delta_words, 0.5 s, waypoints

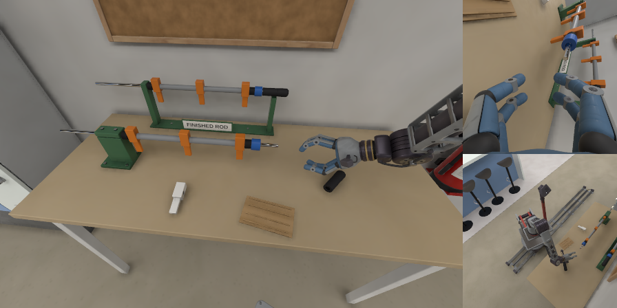R 254 447 455, -77 51 39, -32 -83 45, 45, tips 19 -31 146, 18 30 146, -18 30 146, -18 -30 146. Base. Head 30 44. Camera 561, 0 69 72, 100 0 0

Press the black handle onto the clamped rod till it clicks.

R right 108 down 30 near 32 tipnear 15 cw 7 tipright 32 close 1t500500500i500500500m500500500r500500500 B500500500 E500500
